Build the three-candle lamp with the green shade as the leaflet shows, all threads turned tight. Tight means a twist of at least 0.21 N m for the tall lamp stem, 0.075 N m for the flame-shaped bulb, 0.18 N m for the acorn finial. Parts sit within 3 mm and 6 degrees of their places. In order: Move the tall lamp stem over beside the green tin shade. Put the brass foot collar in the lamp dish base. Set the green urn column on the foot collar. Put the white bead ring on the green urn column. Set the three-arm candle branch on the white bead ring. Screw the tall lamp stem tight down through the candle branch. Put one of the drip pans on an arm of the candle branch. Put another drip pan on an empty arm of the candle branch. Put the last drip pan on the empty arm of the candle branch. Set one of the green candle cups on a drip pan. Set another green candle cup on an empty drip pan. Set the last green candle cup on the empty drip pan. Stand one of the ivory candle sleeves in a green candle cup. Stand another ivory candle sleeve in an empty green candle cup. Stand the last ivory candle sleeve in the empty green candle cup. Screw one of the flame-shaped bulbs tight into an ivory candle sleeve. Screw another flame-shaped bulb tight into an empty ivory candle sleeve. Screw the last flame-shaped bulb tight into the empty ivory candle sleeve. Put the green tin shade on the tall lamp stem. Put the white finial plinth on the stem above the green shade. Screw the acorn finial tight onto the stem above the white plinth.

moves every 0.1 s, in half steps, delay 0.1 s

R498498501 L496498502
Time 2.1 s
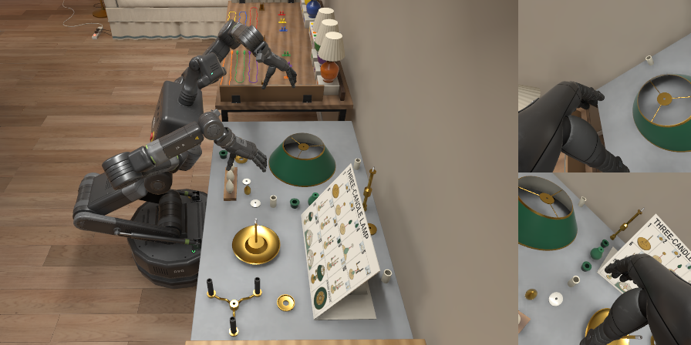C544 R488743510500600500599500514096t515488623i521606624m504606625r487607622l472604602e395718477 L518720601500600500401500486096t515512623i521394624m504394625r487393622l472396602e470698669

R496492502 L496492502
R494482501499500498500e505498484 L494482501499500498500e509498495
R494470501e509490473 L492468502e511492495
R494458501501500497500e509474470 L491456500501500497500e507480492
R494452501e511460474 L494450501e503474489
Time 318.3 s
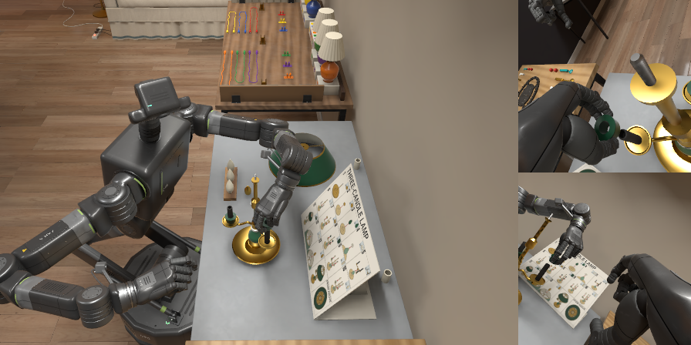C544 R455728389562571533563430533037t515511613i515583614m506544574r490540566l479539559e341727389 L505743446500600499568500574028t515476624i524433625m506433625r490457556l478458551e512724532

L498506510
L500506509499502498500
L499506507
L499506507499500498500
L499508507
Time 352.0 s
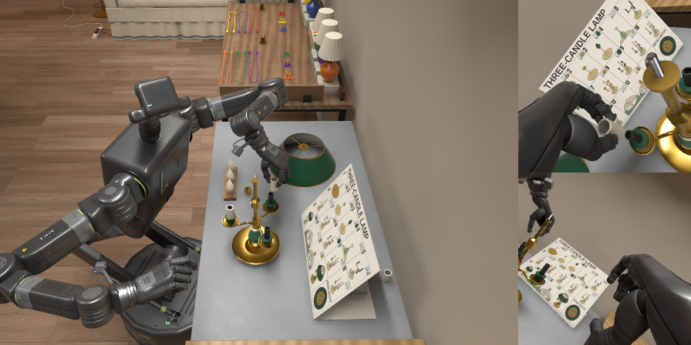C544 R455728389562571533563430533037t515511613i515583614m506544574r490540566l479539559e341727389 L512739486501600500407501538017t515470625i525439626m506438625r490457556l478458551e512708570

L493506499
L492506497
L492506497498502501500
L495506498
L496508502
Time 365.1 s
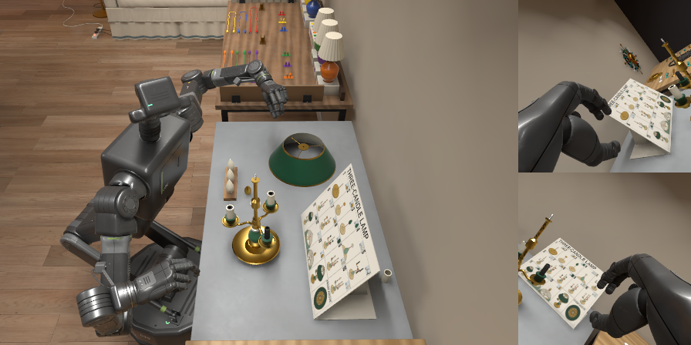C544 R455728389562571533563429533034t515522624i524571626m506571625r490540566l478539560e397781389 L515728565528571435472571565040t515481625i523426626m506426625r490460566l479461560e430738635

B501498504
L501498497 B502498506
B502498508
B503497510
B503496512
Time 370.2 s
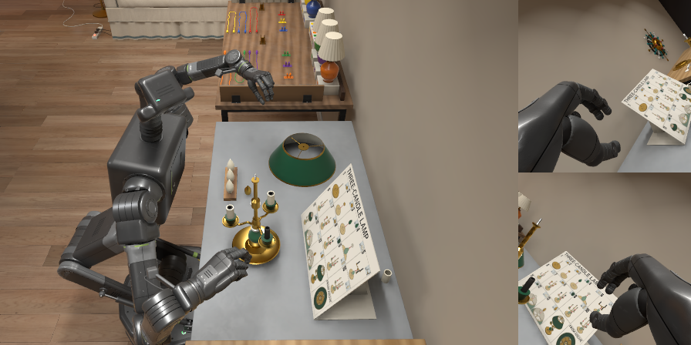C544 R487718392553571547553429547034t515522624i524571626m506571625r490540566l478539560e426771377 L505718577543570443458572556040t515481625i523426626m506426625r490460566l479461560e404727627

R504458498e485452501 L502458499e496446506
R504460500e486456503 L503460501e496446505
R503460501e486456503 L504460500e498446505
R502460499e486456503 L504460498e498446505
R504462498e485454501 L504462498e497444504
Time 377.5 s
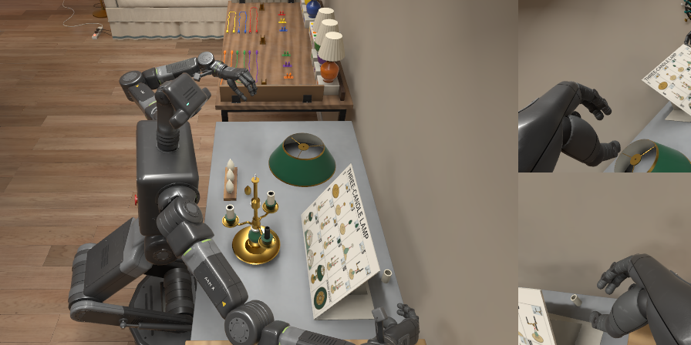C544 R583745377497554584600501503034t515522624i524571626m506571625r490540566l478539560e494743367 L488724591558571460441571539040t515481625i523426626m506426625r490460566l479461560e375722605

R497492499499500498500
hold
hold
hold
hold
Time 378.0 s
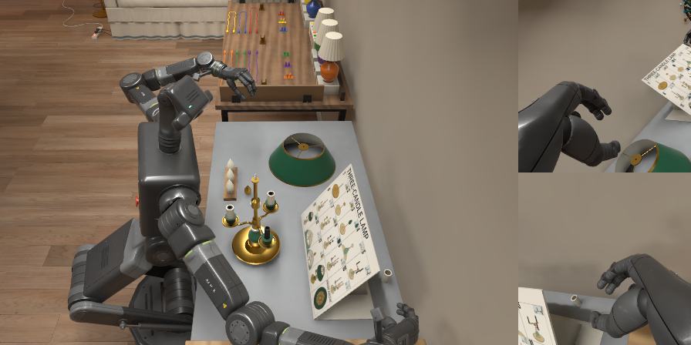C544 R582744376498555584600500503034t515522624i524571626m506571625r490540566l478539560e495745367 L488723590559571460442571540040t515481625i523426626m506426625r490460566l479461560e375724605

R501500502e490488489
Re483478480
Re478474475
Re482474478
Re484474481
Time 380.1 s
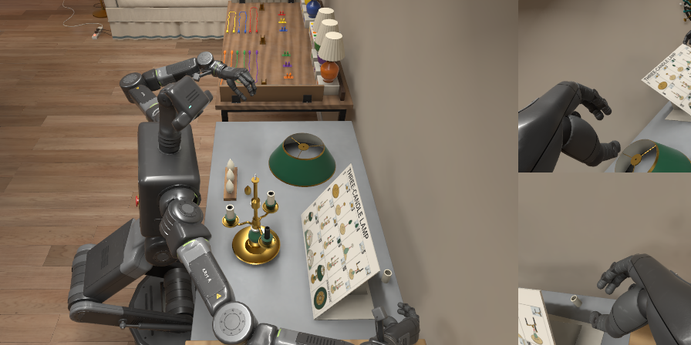C544 R584746378498555584600500503034t515522624i524571626m506571625r490540566l478539560e488729358 L488723590559571460442571540040t515481625i523426626m506426625r490460566l479461560e375724605

R572584591
R573592598
R553582585
R529568570500502500500
R513554556
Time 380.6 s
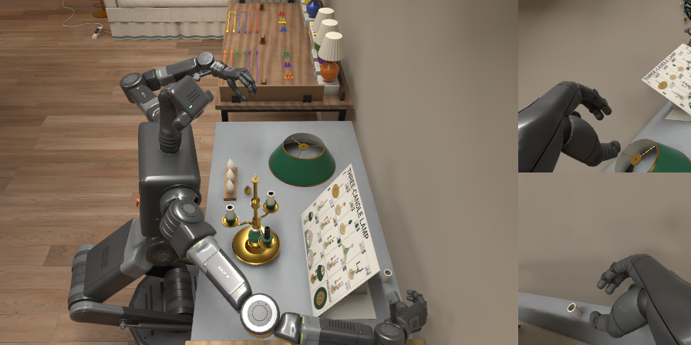C544 R600767400497554584600500503034t515522624i524571626m506571625r490540566l478539560e501740370 L488724590558571460442571540040t515481625i523426626m506426625r490460566l479461560e375724605

R507550553e505520513
R504550552
R503550550
R503548550
R505546549
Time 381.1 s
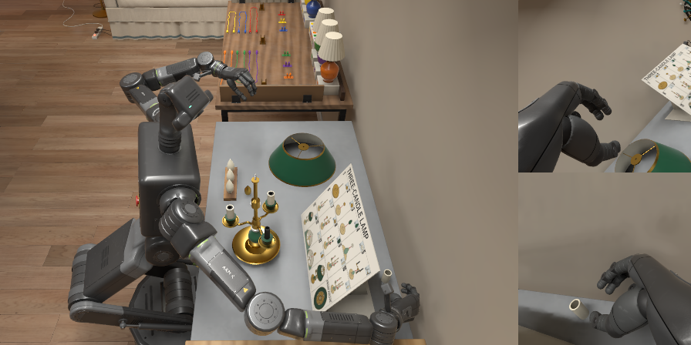C544 R603781414498554584600500503034t515522624i524571626m506571625r490540566l478539560e503746375 L488724590558571460442571540040t515481625i523426626m506426625r490460566l479461560e375724605

R504542543
R502534535
R502520521
R500508509
R499502503
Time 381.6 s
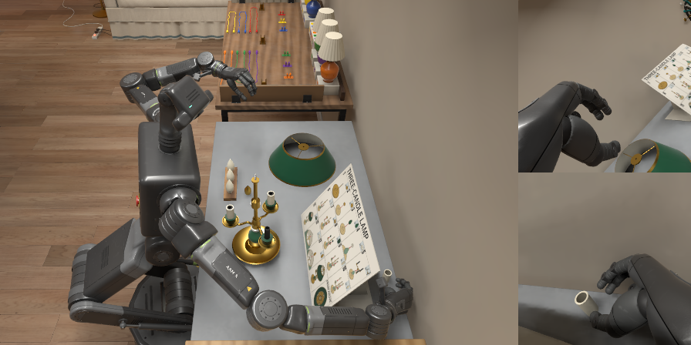C544 R604791424498554584600500503034t515522624i524571626m506571625r490540566l478539560e504752380 L488724591558571460442571540040t515481625i523426626m506426625r490460566l479461560e375724605

hold
hold
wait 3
R497498499
hold
hold
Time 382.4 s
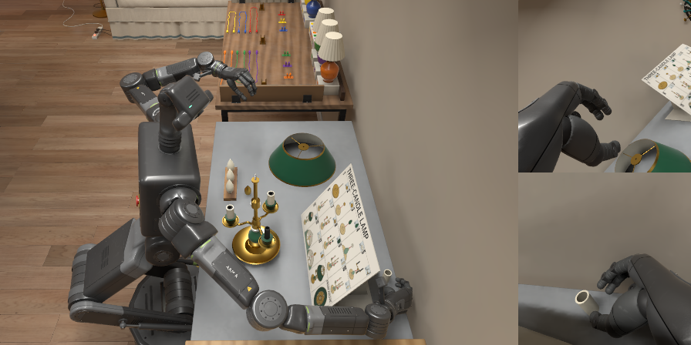C544 R603792425498554584600500503034t515522624i524571626m506571625r490540566l478539560e504752380 L488724591558571460442571540040t515481625i523426626m506426625r490460566l479461560e375724605

R499498498
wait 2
R499498503
R499498507
R498498519
R499498530
R500498534
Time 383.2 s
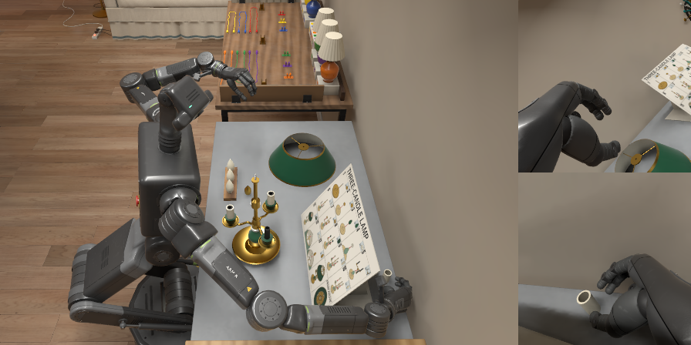C544 R603791426498554584600500502034t515522624i524571626m506571625r490540566l478539560e504752380 L488724590558571460442571540040t515481625i523426626m506426625r490460566l479461560e375724605

R500498531
R499500521
R500502509
R499506503
R498506501
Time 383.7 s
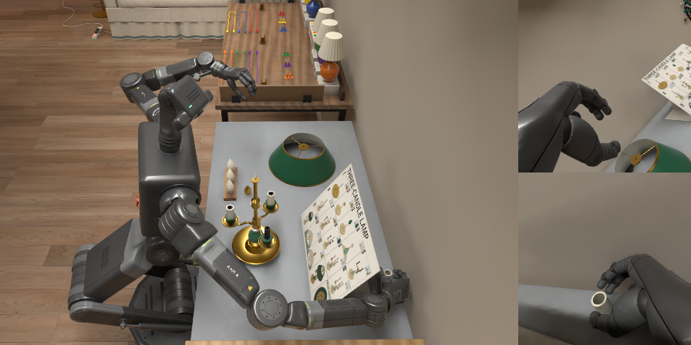C544 R603792433498554584600500503034t515522624i524571626m506571625r490540566l478539560e505753381 L488724591558571460442571540040t515481625i523426626m506426625r490460566l479461560e375724605

R499504498
hold
R500498500
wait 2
Rt500505500i500495500m500495500
hold
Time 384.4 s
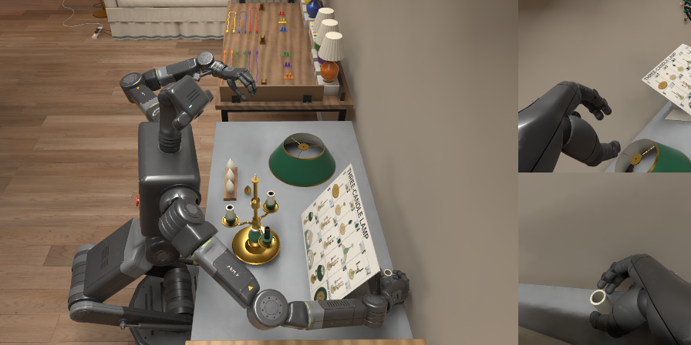C544 R603793433498554584600500502034t515522624i524571626m506571625r490540566l478539560e505754381 L488724591558571460442571540040t515481625i523426626m506426625r490460566l479461560e375724605

Rt500505500i500494500m501495500
R499498498499500498500t500505500i500494500m501495500
Rt500504500i500494500m500495500
R499498498500500500500t500499500i500494500m500495500
Rt500505499i500498499m500498499r500500499
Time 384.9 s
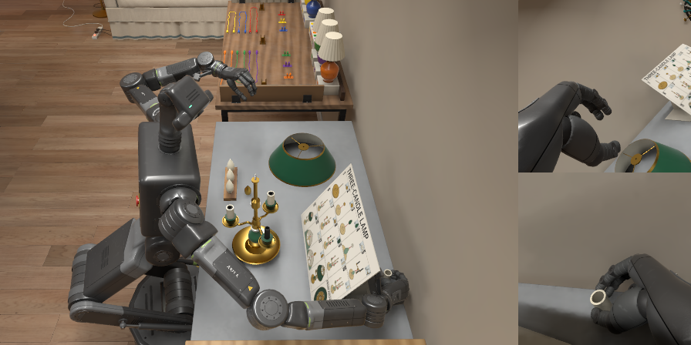C544 R603793433498555584600500503022t515528625i524564626m507565626r490540566l478539560e505754381 L488724591558571460442571540040t515481625i523426626m506426625r490460566l479461560e375724605

Rt501511497i499497498m500498498r500500497l501500498
Rt501517496i499496498m499497498
Rt501514496m499495498r500500497l501500497
Ri499493498m500493498r500500497
R498498501i499492498r500500497l501500497
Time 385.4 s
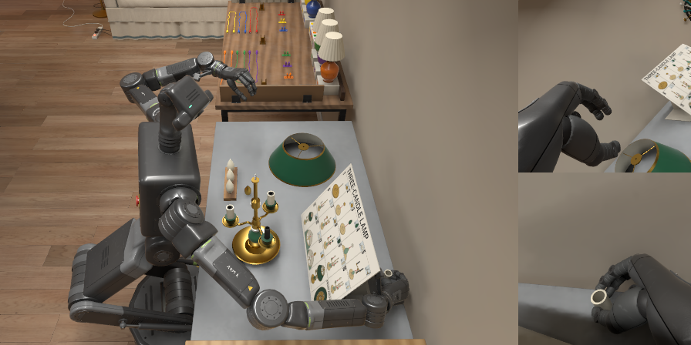C544 R603793433498555584600500503019t515530624i524563625m506564625r490540563l479539558e505754381 L488724591558571460442571540040t515481625i523426626m506426625r490460566l479461560e375724605

Rr500500497e497508504
Re496520509
Rr500501497l500500498e496526513
Re496526513
Re497524515
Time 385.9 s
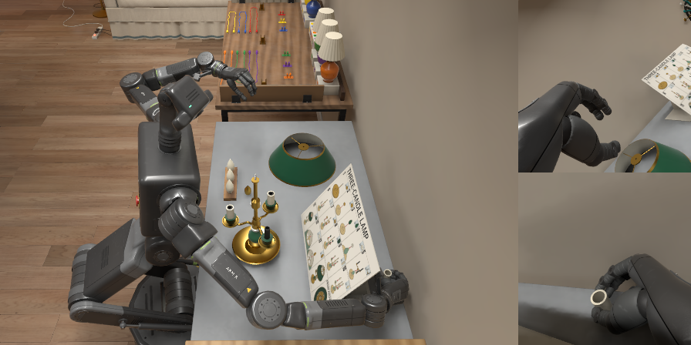C544 R603793433498555584600500503019t515529624i524562625m507563625r491540559l479539554e504757383 L488724591558571460442571540040t515481625i523426626m506426625r490460566l479461560e375724605

Ri499494498r499501498l500501498e498524517
hold
hold
hold
R499494498r500502499l500501499
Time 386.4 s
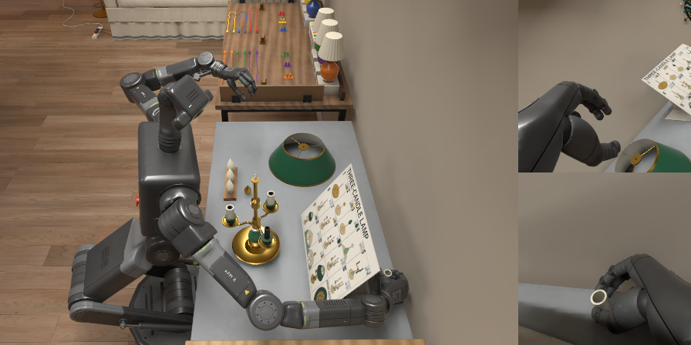C544 R603793433498555584600500503019t515529624i524562625m507563625r490541557l479540552e503761386 L488724591558571460442571540040t515481625i523426626m506426625r490460566l479461560e375724605

R499490498
R500488496
R500486491
R500482478
R501478463
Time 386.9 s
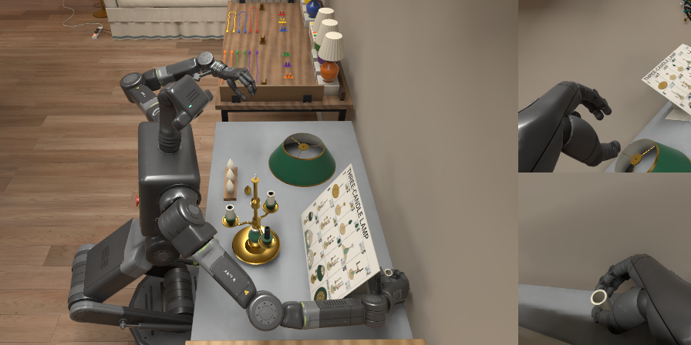C544 R603791432498555584600500503019t515529624i524562625m507563625r490543556l478541551e503760385 L488724591558571460442571540040t515481625i523426626m506426625r490460566l479461560e375724605

R500474448
R500470439
R502468434
R501466432
R500468435
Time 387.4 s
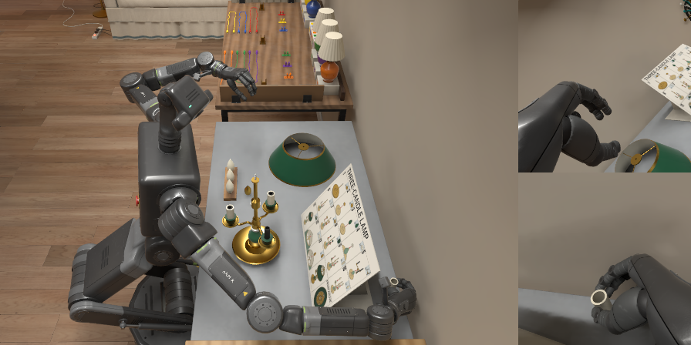C544 R604784419498555584600500502019t515529624i524562625m507563625r490543556l478541551e503756382 L488724590558571460442571540040t515481625i523426626m506426625r490460566l479461560e375724605

R499466433
R496464430
R488460425
R467450414
R443438403
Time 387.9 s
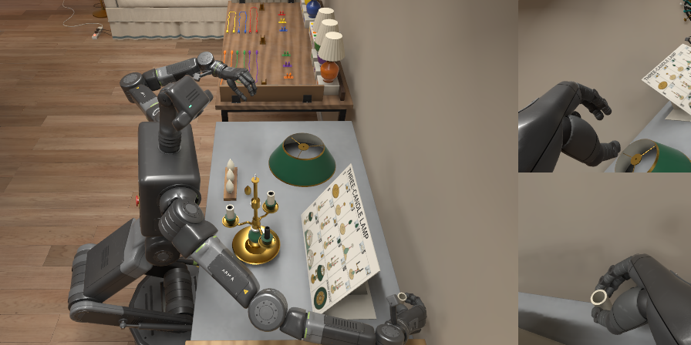C544 R603776401498554584600500502019t515529624i524562625m507563625r490543556l478541551e506748379 L488724590558571460442571540040t515481625i523426626m506426625r490460566l479461560e375724605

R417428401
R400424410
R393426436500500500500e384458411
R398432467e380426416
R419448497e403406438
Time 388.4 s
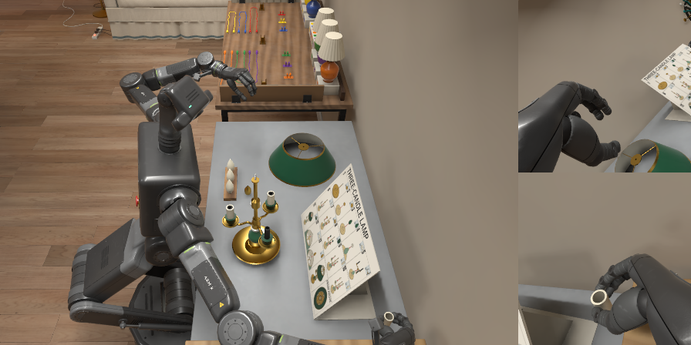C544 R582758377499555584600499502019t515529624i524562625m507563625r490543556l478541551e485741359 L488724590558571460442571540040t515481625i523426626m506426625r490460566l479461560e375724605

R447462514e434398464
R458472519
R460474518e461408489
R458472519e456438493
R450464530e444458493
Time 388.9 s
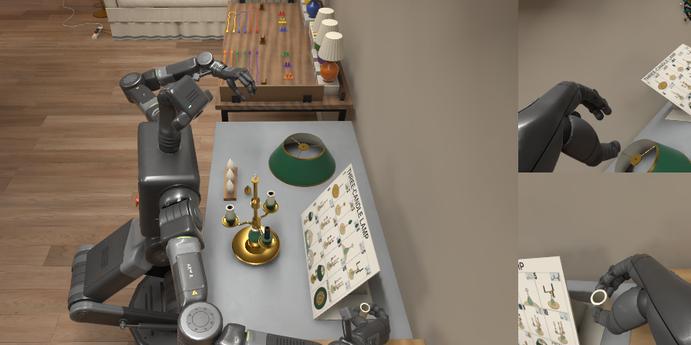C544 R566748379498555583600500502019t515529624i524562625m507563625r490543556l478541551e467715349 L488724590559571460442571540040t515481625i523426626m506426625r490460566l479461560e375724605

R439462543e434464494
R436462551501500502500e428466496
R442464553e436474499
R451466550e446484501
R468478534500500500500e464496500
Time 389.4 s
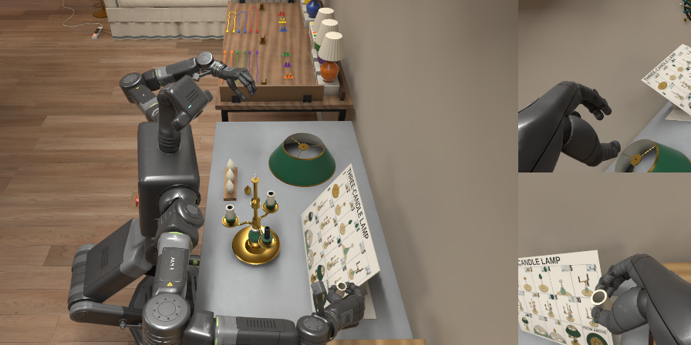C544 R553739389499555584600500501019t515529624i524562625m507563625r490543556l478541551e451705348 L488723590559571460442571540040t515481625i523426626m506426625r490460566l479461560e375724605

R486490516t502513497m499493497e479502499
R498496505
hold
hold
hold
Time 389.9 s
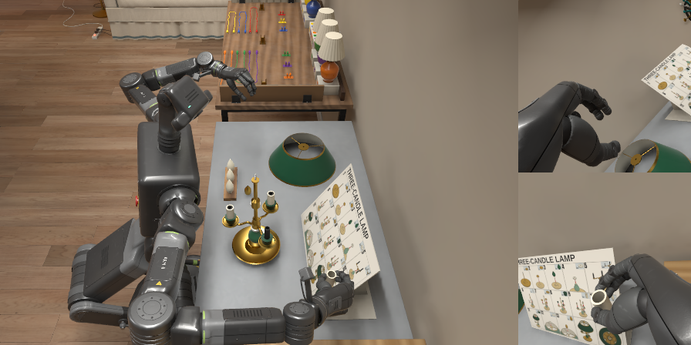C544 R546735395499554584600500501019t516529624i524562625m506563625r490543556l478541551e446704348 L488723590559571460442571540040t515481625i523426626m506426625r490460566l479461560e375724605

hold
hold
R503500501
R504502503
hold
R503500501
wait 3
Re501516497
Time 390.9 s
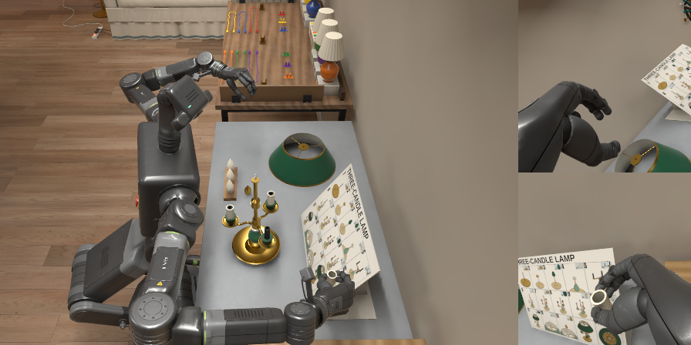C544 R547736395499554584600500501019t516529624i524562625m506563625r490543556l478541551e446705348 L488723590559571460442571540040t515481625i523426626m506426625r490460566l479461560e375724605

Re497530495
Re497534495
Re498532496
Re501530497
Re501528497
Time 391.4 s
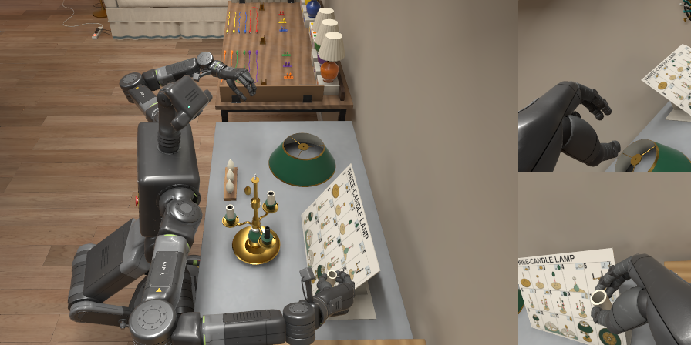C544 R547736395499554584600500501019t516529624i524562625m506563625r490543556l478541551e446711347 L488723590559571460442571540040t515481625i523426626m506426625r490460566l479461560e375724605

Re501528497
Re499528498
Re502528499
Rt500513496e502528499
Re504528500
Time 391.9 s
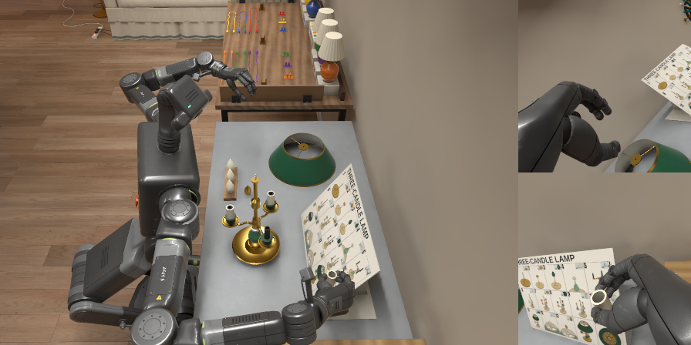C544 R547736395499554584600500501019t516529624i524562625m506563625r490543556l478541551e446718347 L488723590559571460442571540040t515481625i523426626m506426625r490460566l479461560e375724605

Re504528500
Re504528500
hold
hold
hold
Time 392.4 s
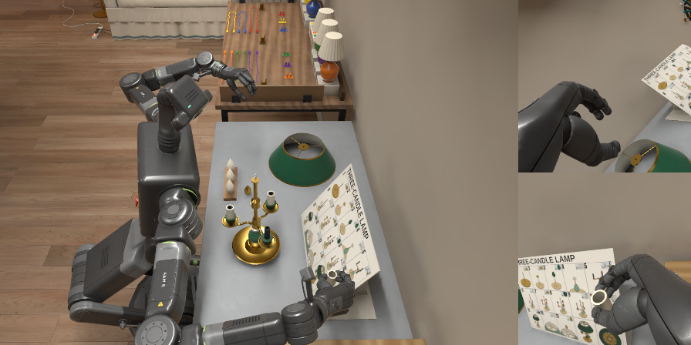C544 R547736395499554584600500501019t515529624i524562625m506563625r490543556l478541551e447725347 L488723590559571460442571540040t515481625i523426626m506426625r490460566l479461560e375724605

hold
R501500506
R499502516
R496504540
R495508564
R491514588
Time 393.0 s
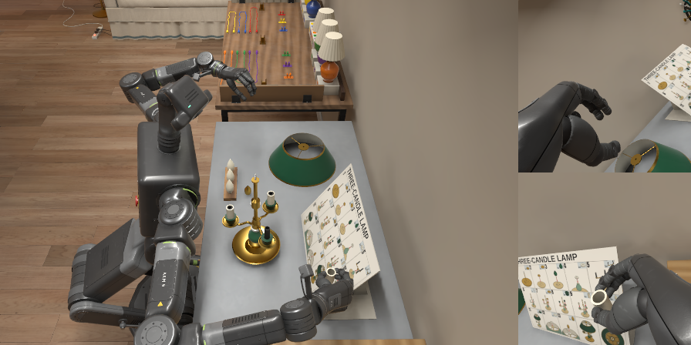C544 R546736398499554584600500501019t515529624i524562625m506563625r490543556l478541551e447725347 L488723590559571460442571540040t515481625i523426626m506426625r490460566l479461560e375724605

R489514600
R489514596501502502500
R490512577
R494508550
R499502525
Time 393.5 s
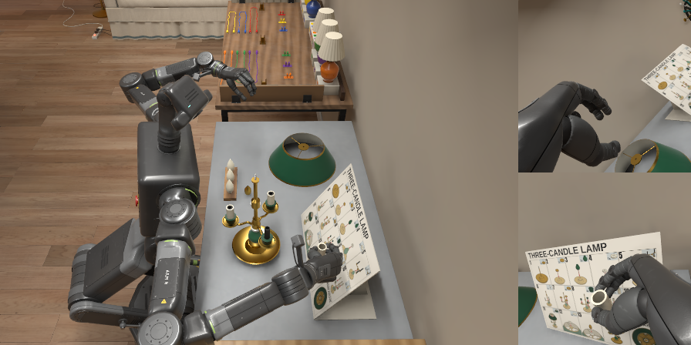C544 R543740421499554584600501501019t515529624i524562625m506563625r490543556l478541551e449722347 L488724590559571460442571540040t515481625i523426626m506426625r490460566l479461560e375724605

R500500509
hold
hold
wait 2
L500498500
R500488500e499484498 L500488500e497496499
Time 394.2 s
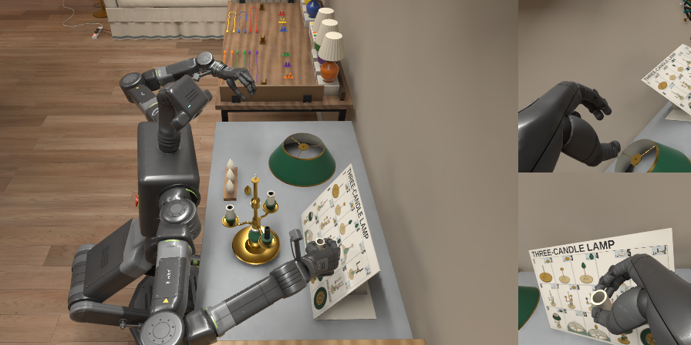C544 R543740425499554584600500501019t515529624i524562625m506563625r490543556l478541551e450721347 L488723590559571460442571540040t515481625i523426626m506426625r490460566l479461560e375724605

R500468500499500498500e497454499 L497470499499500498500e496480502
R500452500e498432496 L497452499e496462505
R500444500e499426498 L498444501e496450506
R500448500e501434497 L503448501e499450507
R503454501e502438499 L505454502e498450505
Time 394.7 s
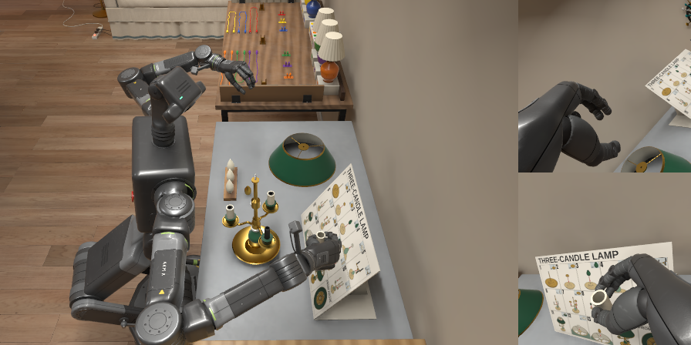C544 R542731424500554584600499500019t515529624i524562625m506563625r490543556l478541551e449709346 L487714590559570460443572540040t515481625i523426626m506426625r490460566l479461560e374717605

R504460500e502446499 L504460500e498452505
R504464500e504448498 L504462500e497452504
R504468500e504446500 L505468502e497450504
Re504458500 L505484502501500502500e500460500
R504498500499500503500
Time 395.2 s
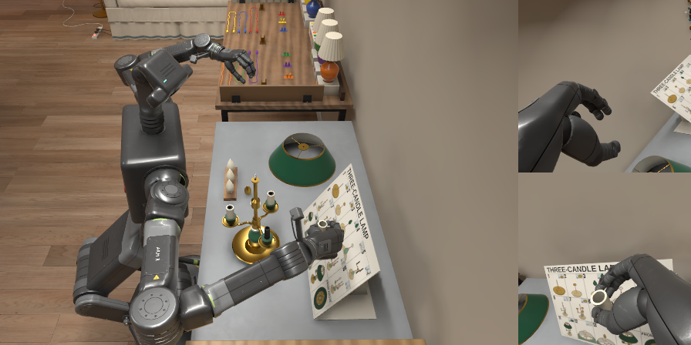C544 R542720424500554584600500501019t515529624i524562625m506563625r490543556l478541551e450695346 L487703590559570460442572540040t515481625i523426626m506426625r490460566l479461560e374704607

hold
hold
R501496502
hold
B499500499
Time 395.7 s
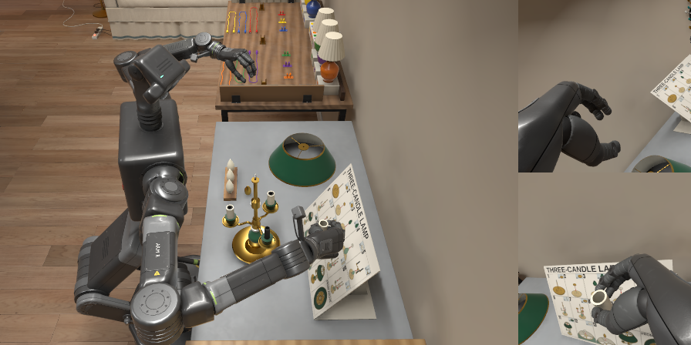C544 R543720424499555584600501501019t515529624i524562625m506563625r490543556l478541551e451692346 L488703590559570460442571540040t515481625i523426626m506426625r490460566l479461560e374702607

B493502490
B484506474
B473511457
B465514445
B460516438
